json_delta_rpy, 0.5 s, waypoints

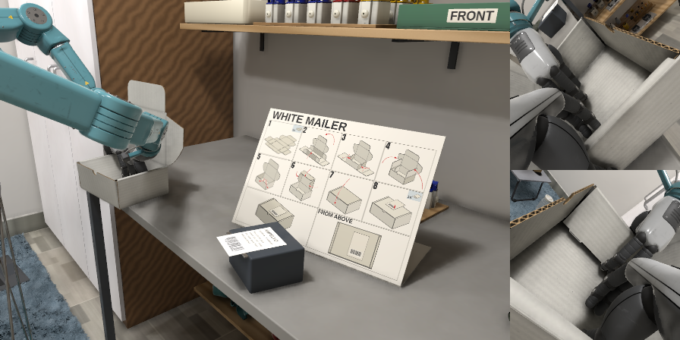R 498 -22 819, 14 2 -99, 0 100 1, 31, tips 16 23 125, 21 69 126, 4 69 125. L 483 109 830, 8 12 -99, -15 98 10, 52, tips 15 -15 124, 21 -82 125, 4 -82 125. Base. Camera 27 -1091 1269, 60 73 -33, 77 -63 2

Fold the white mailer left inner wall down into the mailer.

{"right": {"position": {"x": -2.8, "y": -1.5, "z": -10.5}, "rotation": {"roll": 0.0, "pitch": 0.4, "yaw": 0.1}, "grip": 0.13, "thumb": {"thumb_x": 3.0, "thumb_y": 7.5, "thumb_z": -1.5}, "index": {"index_x": 0.0, "index_y": -1.0, "index_z": -1.0}, "middle": {"middle_x": 0.0, "middle_y": 0.2, "middle_z": 0.1}}, "left": {"position": {"x": 0.2, "y": 7.7, "z": -9.9}, "rotation": {"roll": 0.1, "pitch": 0.0, "yaw": 0.0}, "grip": 0.38, "thumb": {"thumb_x": 0.4, "thumb_y": -9.4, "thumb_z": -1.0}, "index": {"index_x": 0.0, "index_y": 9.1, "index_z": 0.0}, "middle": {"middle_x": 0.0, "middle_y": 6.6, "middle_z": 0.0}}}
